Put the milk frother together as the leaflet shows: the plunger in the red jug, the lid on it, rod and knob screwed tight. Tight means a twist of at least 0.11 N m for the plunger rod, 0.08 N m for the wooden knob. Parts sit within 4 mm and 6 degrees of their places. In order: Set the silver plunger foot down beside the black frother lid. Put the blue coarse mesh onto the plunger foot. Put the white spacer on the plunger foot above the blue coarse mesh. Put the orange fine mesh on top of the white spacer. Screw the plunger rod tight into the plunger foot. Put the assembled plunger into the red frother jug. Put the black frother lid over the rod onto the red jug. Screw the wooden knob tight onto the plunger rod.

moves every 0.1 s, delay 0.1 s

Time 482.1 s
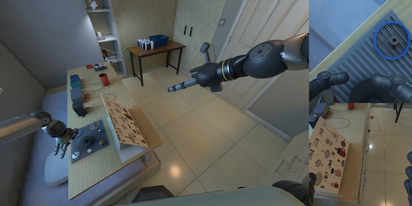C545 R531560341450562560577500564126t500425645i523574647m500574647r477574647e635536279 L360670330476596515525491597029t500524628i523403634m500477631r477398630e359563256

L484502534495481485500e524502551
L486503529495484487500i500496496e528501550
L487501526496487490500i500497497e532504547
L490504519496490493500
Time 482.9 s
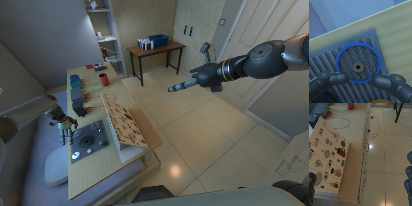C545 R531560341450562560577500564126t500425645i523574647m500574647r477574647e635536278 L352676349500600499490501599029t500524629i523398629m500477631r477397629e379569287

hold
hold
L501508497501500500500
L502517495
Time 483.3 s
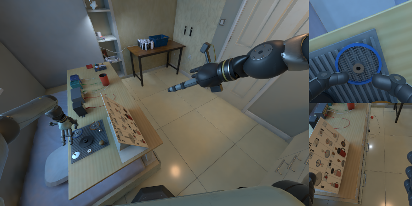C545 R531560341450562560577500564126t500425645i523574647m500574647r477574647e635536278 L352677349500600500489500599029t500524629i523398629m500477631r477397629e380570288

L501517495
L501511499
hold
L501500499
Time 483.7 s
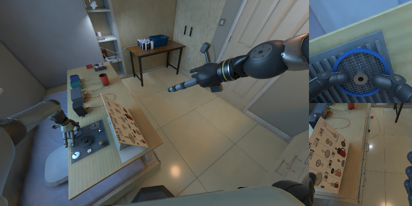C545 R531560341450562560577500564126t500425645i523574647m500574647r477574647e635537278 L352683348500600500489500599028t500524629i523398629m500478630r477397629e382575289

hold
hold
L501501498t500497501m500503501
L501501498501501500500t500495501m500504501
Lt500496500m500504501
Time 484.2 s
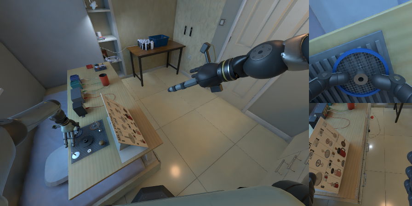C545 R531560341450562560577500564126t500425645i523574647m500574647r477574647e635537278 L352684348500600500489500599026t500523629i523398629m500479630r477397629e382575289

L500501499500501500500t500496500m500504501
Lm500504501
Lt500497500m500504501
L500501498500501500500t500497500m500504501
